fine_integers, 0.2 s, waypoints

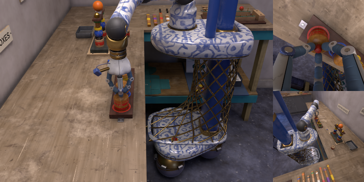R 353 569 933, 0 0 -100, 12 -99 0, 18, tips 0 -17 145, 15 8 145, -15 8 145. Base. Camera 252 1452 1517, 4 -83 -55, -100 -3 -2
35272,56939,93339,-31320,-1939,23,1795,0,-1704,14516,1498,822,14481,-1461,831,14501,0,0,0

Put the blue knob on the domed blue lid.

35268,56936,93335,-31320,-1939,25,2337,0,-2054,14563,1689,960,14486,-1758,1034,14554,2,-5,0
